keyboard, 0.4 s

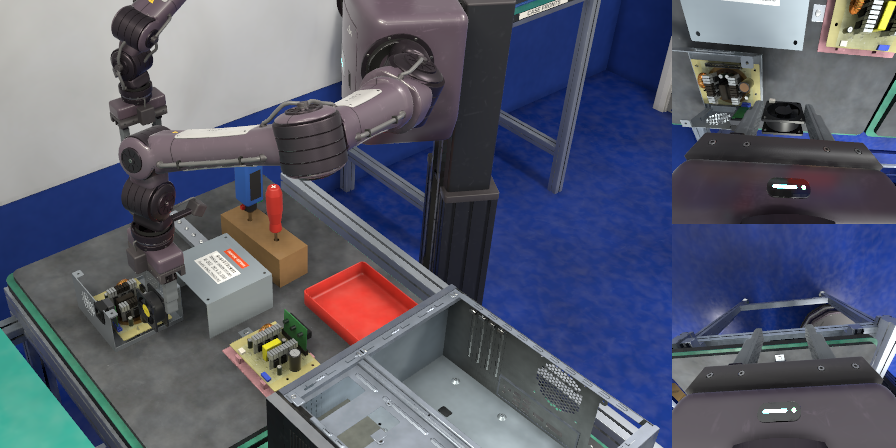R -399 1081 1680, 0 100 0, 79 0 62, 61. L -280 1051 1166, 0 100 0, 61 1 -79, 59. Base. Camera 1183, 1 61 79, 100 -2 0

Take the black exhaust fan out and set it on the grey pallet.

L> d12 f68 s8 x10
